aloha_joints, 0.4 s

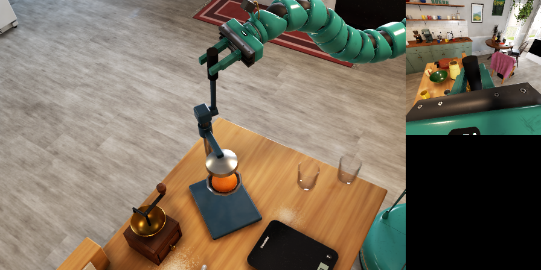R joints 24 29 -18 13 14 -21 -25, 930 -57 551, 89 42 -16, 45 -86 24, 28. Torso joints 767. Camera 1017 683 1142, -5 -66 -75, -98 17 -9
[0.422, 0.502, -0.320, 0.235, 0.240, -0.358, -0.435, 0.26, 0.767]

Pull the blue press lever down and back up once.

[0.467, 0.524, -0.269, 0.196, 0.480, -0.327, -0.366, 0.17, 0.767]
